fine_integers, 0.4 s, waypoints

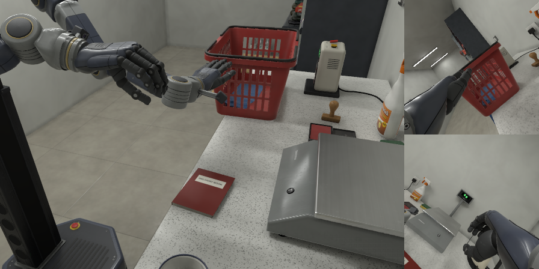R 621 -173 309, 61 11 -79, 78 13 62, 27, tips 15 26 125, 21 68 125, 4 68 125, -13 69 122, -27 71 109. L 637 215 144, 9 63 -77, -11 -77 -63, 30, tips 55 -104 74, 27 -144 97, 4 -154 102, -18 -145 98, -40 -121 87. Camera 887 -665 550, -28 81 -52, 95 32 -1
62086,-17319,30927,16943,20138,6978,2749,1504,2555,12456,2118,6786,12492,416,6822,12536,-1275,6893,12167,-2728,7104,10943,63722,21498,14357,-24487,1710,-588,2999,5505,-10368,7438,2710,-14369,9676,430,-15365,10199,-1787,-14457,9767,-3978,-12128,8745

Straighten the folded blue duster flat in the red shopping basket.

62081,-17323,30930,16940,20136,6974,2772,1512,2557,12460,2120,6781,12494,418,6828,12533,-1277,6898,12164,-2778,7039,10907,64671,25141,14221,-24560,1702,-616,3039,5489,-10378,7445,2677,-14286,9750,398,-15471,10091,-1785,-14430,9813,-4020,-12276,8524
